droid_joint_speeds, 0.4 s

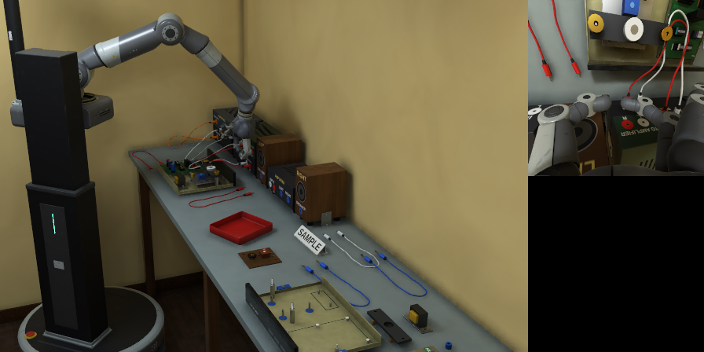R joints 65 61 9 78 -8 56 -126, 432 -499 930, 14 20 -97, 67 70 25, 14, tips 0 -20 158, 30 124 158, 0 18 160, -30 125 157. Torso joints 923. Base. Camera -2004 -1590 1860, 87 35 -36, 37 -93 0

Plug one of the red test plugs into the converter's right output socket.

[0.21, 0.41, -0.13, -0.54, -0.22, 0.37, -0.31, 0.90, 0.000, 0.000, 0.000, 0.000, 0.000, 0.000, 0.000, 0.000, 0.000, 0.000, 0.000, 0.000, 0.000, 0.000, 0.000, 0.000]
